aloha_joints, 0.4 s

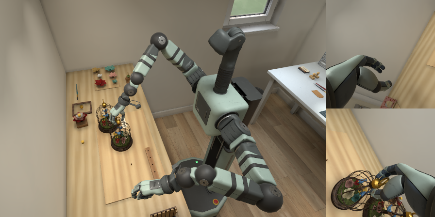R joints 140 22 27 109 22 0 -27, 549 -153 213, -1 -1 -100, 96 29 -1, 30, tips 13 18 104, 20 61 105, 5 61 105, -9 33 55. L joints 125 82 72 119 48 16 -74, 531 329 303, 42 2 -91, -88 27 -40, 32, tips 12 -17 104, 20 -62 105, 6 -62 105, -8 -33 55. Torso joints 791. Base. Camera 579 655 1113, -24 -66 -71, -95 30 4
[2.182, 1.423, 1.257, 2.085, 0.835, 0.278, -1.294, 0.40, 0.012, -0.017, 0.104, 0.020, -0.062, 0.105, 0.006, -0.062, 0.105, -0.008, -0.033, 0.055, 2.438, 0.390, 0.467, 1.895, 0.378, 0.008, -0.479, 0.38, 0.013, 0.018, 0.104, 0.020, 0.061, 0.105, 0.005, 0.061, 0.105, -0.009, 0.033, 0.055, 0.791, 0.000, 0.000, 0.000]

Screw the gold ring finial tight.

[2.183, 1.424, 1.257, 2.083, 0.835, 0.277, -1.295, 0.40, 0.012, -0.017, 0.104, 0.020, -0.062, 0.105, 0.006, -0.062, 0.105, -0.008, -0.033, 0.055, 2.305, 0.478, 0.400, 1.586, -0.003, -0.601, -1.298, 0.37, 0.012, 0.018, 0.105, 0.020, 0.061, 0.105, 0.005, 0.061, 0.105, -0.009, 0.034, 0.056, 0.790, 0.000, 0.000, 0.000]
